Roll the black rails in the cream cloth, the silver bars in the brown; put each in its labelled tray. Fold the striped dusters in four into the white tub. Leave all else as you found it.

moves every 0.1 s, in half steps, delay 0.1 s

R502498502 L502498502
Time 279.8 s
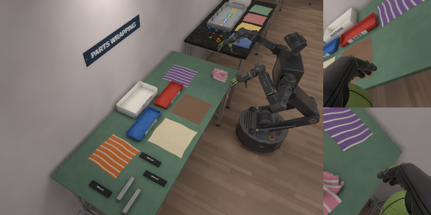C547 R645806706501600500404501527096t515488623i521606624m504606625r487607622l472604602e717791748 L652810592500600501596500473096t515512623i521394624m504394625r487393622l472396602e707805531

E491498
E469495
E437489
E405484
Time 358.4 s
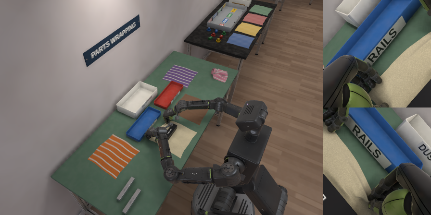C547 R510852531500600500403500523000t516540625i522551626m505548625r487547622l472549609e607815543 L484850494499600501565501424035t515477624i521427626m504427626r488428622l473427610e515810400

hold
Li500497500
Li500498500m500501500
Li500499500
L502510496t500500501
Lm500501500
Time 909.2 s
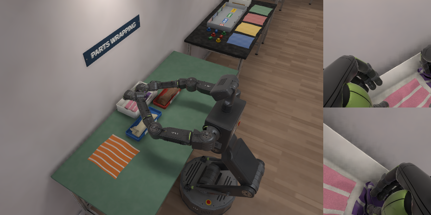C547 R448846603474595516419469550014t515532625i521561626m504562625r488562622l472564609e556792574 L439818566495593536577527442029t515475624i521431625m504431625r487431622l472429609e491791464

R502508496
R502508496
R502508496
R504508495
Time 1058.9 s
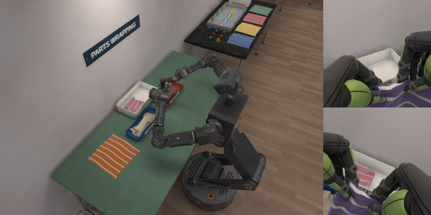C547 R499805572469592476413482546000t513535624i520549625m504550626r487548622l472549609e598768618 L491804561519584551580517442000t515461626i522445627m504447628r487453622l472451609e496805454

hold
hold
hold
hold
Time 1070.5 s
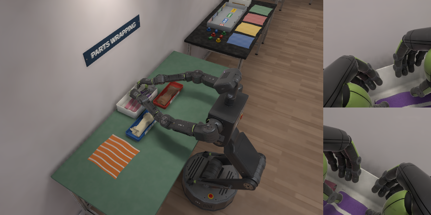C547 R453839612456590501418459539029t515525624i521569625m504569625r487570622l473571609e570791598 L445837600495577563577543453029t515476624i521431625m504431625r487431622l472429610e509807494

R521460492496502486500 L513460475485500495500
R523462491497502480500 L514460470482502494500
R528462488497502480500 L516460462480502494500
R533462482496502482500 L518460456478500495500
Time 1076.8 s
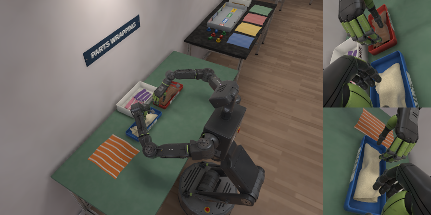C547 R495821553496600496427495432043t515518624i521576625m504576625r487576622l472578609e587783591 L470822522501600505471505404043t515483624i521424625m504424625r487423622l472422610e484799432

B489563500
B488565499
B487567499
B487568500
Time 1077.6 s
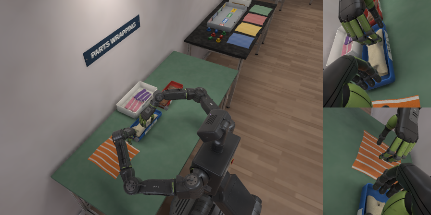C547 R472821495496600496427495432043t515518624i521576625m504576625r487576622l472578609e563783529 L447822464501600505471506405043t515483624i521424625m504424625r487423622l472422610e460799372

B490556500
B491551500
B491546500
B492541500
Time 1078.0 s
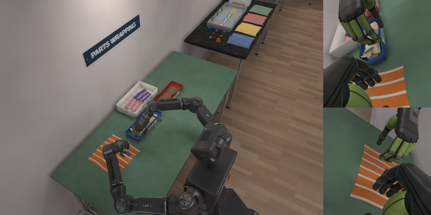C547 R465821475496600497427495432043t515518624i521576625m504576625r487576622l472578609e556783512 L439822444502600506471506405043t515483624i521424625m504424625r487423622l472422610e453799354

B494535499
B495528499
B496521500
B497513500
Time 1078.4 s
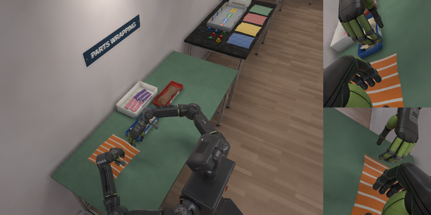C547 R459821461496600497427495432043t515518624i521576625m504576625r487576622l472578609e551783497 L434822430502600506471506405043t515483624i521424625m504424625r487423622l472422610e448799340

B499506500
hold
hold
hold
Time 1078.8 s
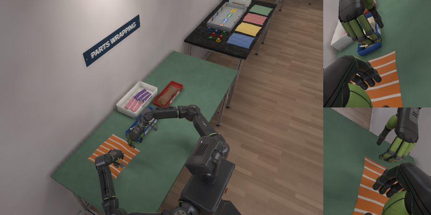C547 R459821460496600496427495432043t515518624i521576625m504576625r487576622l472578609e549783494 L433822428501600505471506405043t515483624i521424625m504424625r487423622l472422610e446799336

hold
hold
hold
hold
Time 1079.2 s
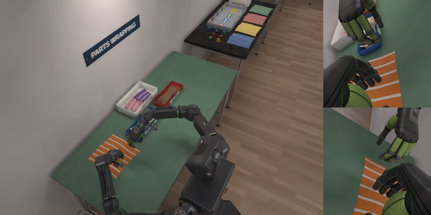C547 R459821459496600496427495432043t515518624i521576625m504576625r487576622l472578609e549783494 L433822428501600505471506405043t515483624i521424625m504424625r487423622l472422610e446799336

R499498503500498500500 L502508511500504500500
R499498506502496499500 L502518522498508501500
R495500508502494499500 L503526531498512501500
R495498510502494499500 L504532537498516501500
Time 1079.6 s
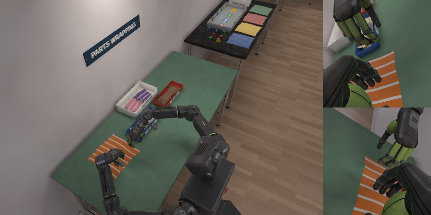C547 R458821460497600497428496431043t515518624i521576625m504576625r487576622l472578609e549783494 L433825432501600504467505406043t515483624i521424625m504424625r487423622l472422610e447799339

R496500512502492499500 L504534537497518502500
R496500512503492498500 L502532534497518502500
R496500512503494498500 L502530529498516501500
R493500511503494498500 L503532524498516501500
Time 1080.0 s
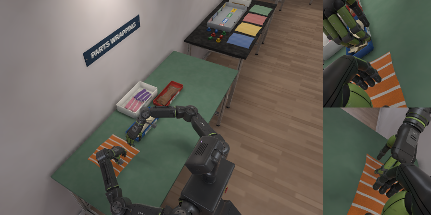C547 R457822464498600498432498427043t515518624i521576625m504576625r487576622l472578609e546783492 L433832440501600502454502411043t515483624i521424625m504424625r487423622l472422610e449800351

R493500511502492499500 L504530518499516503500
R495502510501492497500 L504526514499516503500
R496502512502492499500 L504526510
R496504512502492499500 L501526506
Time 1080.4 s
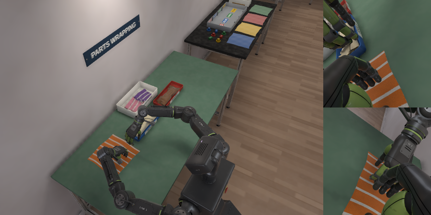C547 R455823467500600499436499423043t515518624i521576625m504576625r487576622l472578609e543783491 L434839444500600501444501417043t515483624i521424625m504424625r487423622l472422610e453800360

R496506512502492499500 L502526503500500500500
R496508512502492499500 L502522503
R496508512500492500500 L504522502
R496508512500494500500 L503520501
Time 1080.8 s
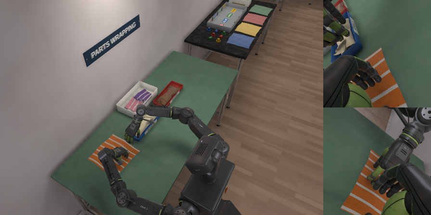C547 R454825470501600500441500419043t515518624i521576625m504576625r487576622l472578609e540784489 L434845446501600501444501417043t515483624i521424625m504424625r487423622l472422610e454802362

R496506509501494502500 L502516499
R499504506 L501508497
R501500502502498499500 L501502497
hold
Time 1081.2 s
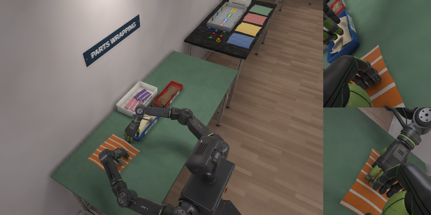C547 R453827472500600500444500417043t515518624i521576625m504576625r487576622l472578609e538785487 L434849446500600501444501417043t515483624i521424625m504424625r487423622l472422610e455804363

hold
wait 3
R499498498
hold
hold
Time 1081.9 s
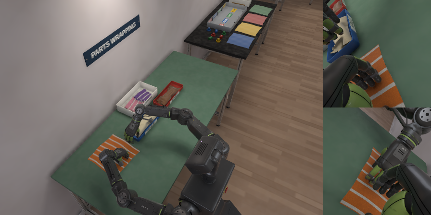C547 R453826472501600501444501417043t515518624i521576625m504576625r487576622l472578609e537785487 L434849446500600501444501417043t515483624i521424625m504424625r487423622l472422610e455804363

hold
L503498498
L503500498
L502502496
L501502497
L501502497
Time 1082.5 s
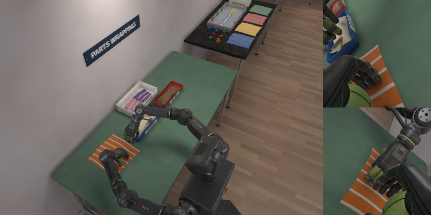C547 R453826472501600501444501417043t515518624i521576625m504576625r487576622l472578609e537785487 L434849446500600501444501417043t515483624i521424625m504424625r487423622l472422610e455804363

hold
L503500498
L503502498
hold
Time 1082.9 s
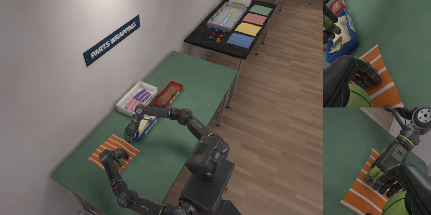C547 R453826472501600501444501417043t515518624i521576625m504576625r487576622l472578609e537785487 L434850446500600501444501417043t515483624i521424625m504424625r487423622l472422610e455805363

hold
L504500495
L511502491i500499500
L521502485
L528502480
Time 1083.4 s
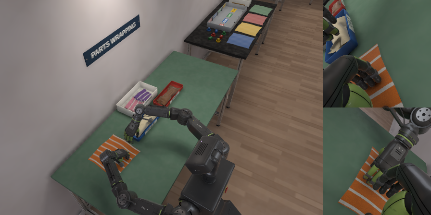C547 R453826472501600501444501417043t515518624i521576625m504576625r487576622l472578609e537785487 L435850445500600501444501417043t515483624i521424625m504424625r487423622l472422610e455805362

L531502478
L533502477
L533502477
L533504477
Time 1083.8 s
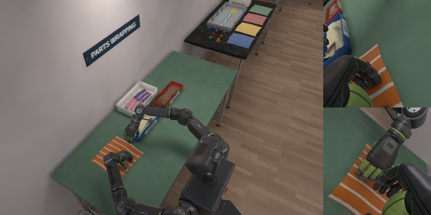C547 R453826472501600501444501417043t515518624i521576625m504576625r487576622l472578609e537785487 L442850441500600501444501417044t515483624i521424625m504424625r487423622l472422610e453809354

L531504478t501500501
L533502477
L533502477i500500501
L533504477
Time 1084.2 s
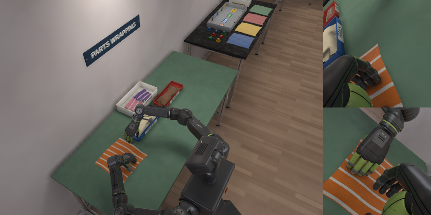C547 R453826472501600501444501417043t515518624i521576625m504576625r487576622l472578609e537785487 L449850437500600501444501417044t514483625i521424625m504424625r487423622l472422610e452812347

L534504479
L533504477t502500500
L533504477i500500499
L531504478
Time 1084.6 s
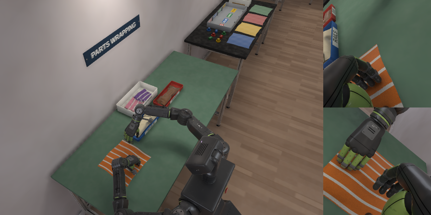C547 R453826472501600501444501417043t515518624i521576625m504576625r487576622l472578609e537785487 L455850433500600501444501417043t515482625i521424626m504424625r487423622l472422610e452815342

L532504480
L534502479
L533502477t502500499
L533504477
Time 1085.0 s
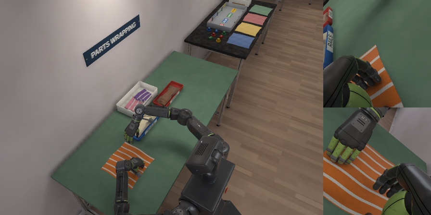C547 R453826472501600501444501417043t515518624i521576625m504576625r487576622l472578609e537785487 L462850429500600501444501417043t515482625i521424625m504424625r487423622l472422610e452817337

L531502478
L534502479
L534502479
L531502478i501499501
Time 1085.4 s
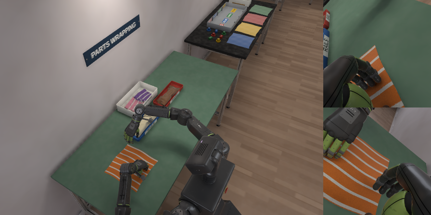C547 R453826472501600501444501417043t515518624i521576625m504576625r487576622l472578609e537785487 L469850424500600501444501417043t516482624i521424625m504424625r487423622l472422610e453818333

L528502480t500501501
L522502486
L515502490498500501500
hold
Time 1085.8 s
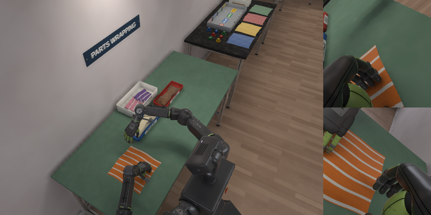C547 R453826472501600501444501417043t515518624i521576625m504576625r487576622l472578609e537785487 L474850421500600501444501417044t515483624i521424626m504424625r487423622l472422610e453819329

hold
hold
R493504485 L501504497
R483508473 Lt500499500
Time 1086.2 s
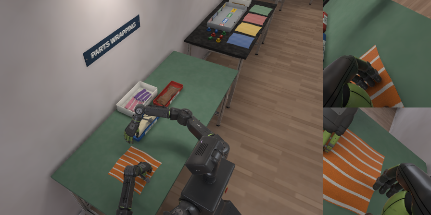C547 R453827472501600501444501417043t515518624i521576625m504576625r487576622l472578609e537785487 L474850421500600501444501417044t515483625i521424626m504424625r487423622l472422610e453819329

R474514462
R470518455501498502500 Li499500500
R469520454e472504475
R471520457
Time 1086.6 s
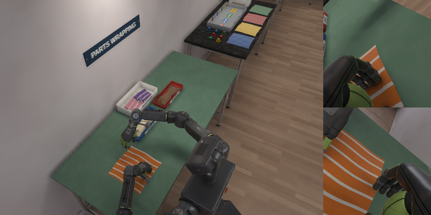C547 R446831463500600501445501416043t515518624i521576625m504576625r487576622l472579609e532786483 L474850421500600501444501417044t515483625i521424626m504424625r487423622l472422610e453819329

R473520460500498500500
R475522464 Li500500499
R479520466
R483520468500498500500
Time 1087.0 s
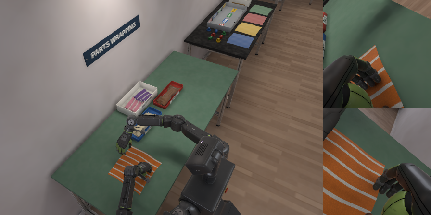C547 R440836455501600501446501416043t515518624i521576625m504576625r487576622l472578609e525788477 L474850421500600501444501417043t515482624i521424625m504424625r487423622l472422610e453819329

R483520473 Li501501500
R484520475 Li500500501
R488522477499500503500 Lt500501500
R489522479
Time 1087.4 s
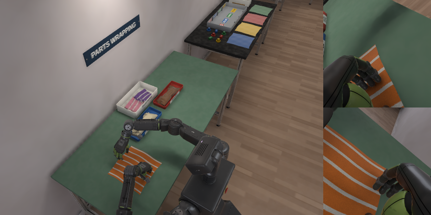C547 R436841449501600501447501415043t515518624i521576625m504576625r487576622l472579609e521790472 L474850421500600500444500417043t515482624i521424625m504424625r487423622l472422610e453819329

R490522480
R493522485
R497520492 Li501500500
R501516497
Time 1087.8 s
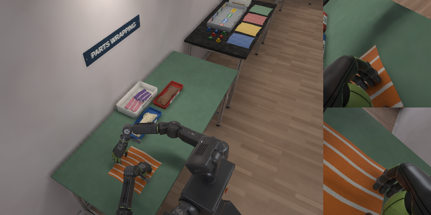C547 R434846445500600500447500415043t515518624i521576625m504576625r487576622l472579609e519794468 L474850421500600501444501417043t515482624i521424626m504424625r487423622l472422610e453819329

R502514499
R502514499
R502510499 Lt499501500
R503506501
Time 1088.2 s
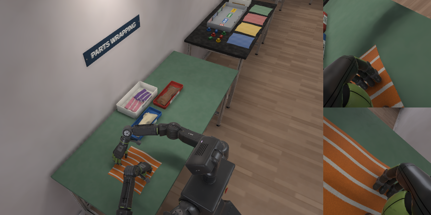C547 R434850445500600500447500415043t515518624i521576625m504576625r487576622l472578609e518796467 L474850421500600501444501417043t515482624i521424625m504424625r487423622l472422610e453819329

hold
hold
Li500499500
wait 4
R503498501
hold
hold
hold
R503500501
R503502501
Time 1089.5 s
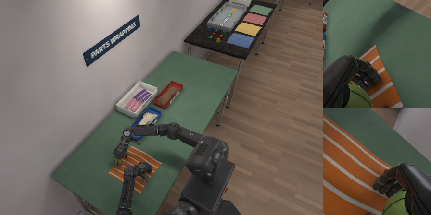C547 R434850445500600500447500415043t515518624i521576625m504576625r487576622l472579609e518796467 L474850421500600501444501417044t515483624i521424625m504424625r487423622l472422610e453819329

R503504501
R502504499 L502504499t500501500
R503504498
R503504498
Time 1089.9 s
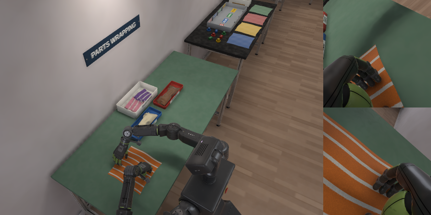C547 R434852446500600500447500415043t515518624i521576625m504576625r487576622l472578609e518797467 L474850421500600501444501417044t515483624i521424625m504424625r487423622l472422610e453819329

R502506499
R502506499 Li499500501
hold
R503506501i500501500
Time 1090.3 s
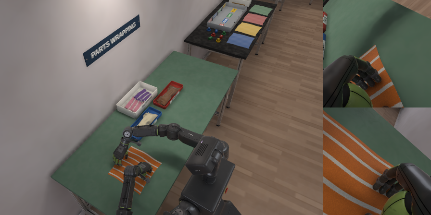C547 R434852445500600500447500415043t515517624i521575625m504576625r487576622l472578609e518797467 L474850421500600501444501417044t515483624i521424625m504424625r487423622l472422610e453819329

Li500499500
L500506500t500499500
Rt499500500
Li501498500
R503504501502500499500 L500504500500500500500
hold
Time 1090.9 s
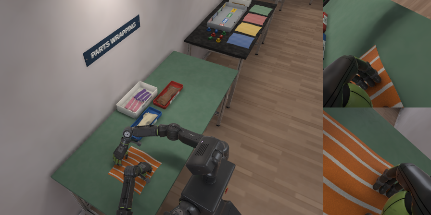C547 R434852445500600501447500415043t515518624i521576625m504576625r487576622l472578609e518797467 L474850421500600501444501417044t515483624i521424625m504424625r487423622l472422610e453819329

R502506499 Lt500499500
R503506501m499501501
hold
Ri500502501
Rt500500501
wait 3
R502506499t500506500i500494500m500495500r500494500l500494500 L503506501t500495500i500505500m500505500r500505500l500503500
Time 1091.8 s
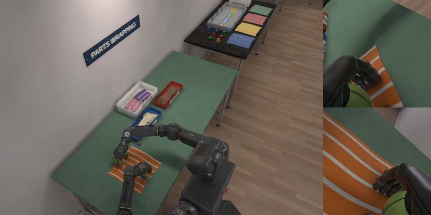C547 R434852445500600501447501415043t515518625i521576626m504576626r487576622l472579609e518797467 L474850421500600501444501417044t515483624i521424625m504424625r487423622l472422610e453819329

R501506497 L504506502
R501506497t500507500i500493500m500494500r500494500 L504506502i500505500r500505500l500503500
R501508497t500507500i500493500m500494500r500494500l500495500 L502506503t500496500i500505500m500505500r500506500l500504500
R501508497t500507500i500493500m500494500r500494500l500495500 L503506505t500496500i500505500r500506500l500504500
